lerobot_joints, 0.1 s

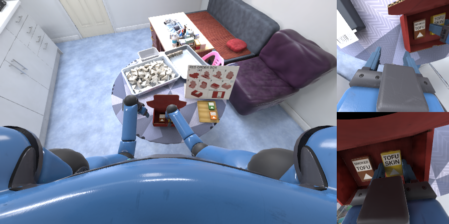R joints -27 11 74 -5 -76 28, 498 -27 26, 19 -1 -98, -1 -100 1, 49. L joints -1 3 107 6 -101 -23, 477 186 145, 14 -11 -98, -43 -90 4, 64. Torso joints 740. Base. Head 0 62. Camera 95 0 897, 47 0 -88, 0 -100 0
{"right_j1.pos": -26.9, "right_j2.pos": 11.4, "right_j3.pos": 74.2, "right_j4.pos": -5.5, "right_j5.pos": -76.4, "right_j6.pos": 28.4, "right_grip.pos": 53, "left_j1.pos": -1.0, "left_j2.pos": 2.7, "left_j3.pos": 106.8, "left_j4.pos": 6.1, "left_j5.pos": -101.2, "left_j6.pos": -22.6, "left_grip.pos": 68, "t1.pos": 740.1, "forward.pos": 0.0, "left.pos": 0.0, "turn_left.pos": 0.0, "pan.pos": -0.1, "tilt.pos": 62.0}

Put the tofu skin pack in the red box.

{"right_j1.pos": -26.9, "right_j2.pos": 11.5, "right_j3.pos": 74.1, "right_j4.pos": -5.5, "right_j5.pos": -76.4, "right_j6.pos": 28.3, "right_grip.pos": 69, "left_j1.pos": -1.0, "left_j2.pos": 2.7, "left_j3.pos": 106.8, "left_j4.pos": 6.1, "left_j5.pos": -101.2, "left_j6.pos": -22.6, "left_grip.pos": 68, "t1.pos": 740.1, "forward.pos": -0.2, "left.pos": 0.1, "turn_left.pos": 0.0, "pan.pos": -0.1, "tilt.pos": 62.0}
